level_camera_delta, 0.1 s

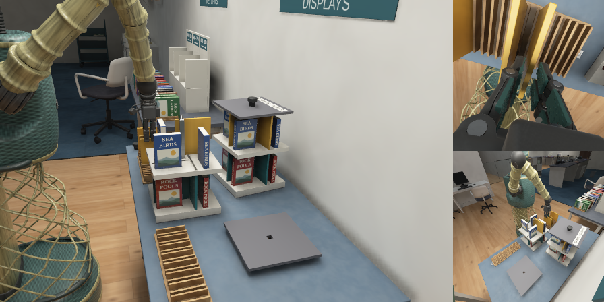R -321 555 1446, 0 100 0, 31 0 -95, 21. Base. Camera 725, 1 39 92, 100 -4 0

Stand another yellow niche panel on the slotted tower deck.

R500517500500500500500 B500500500
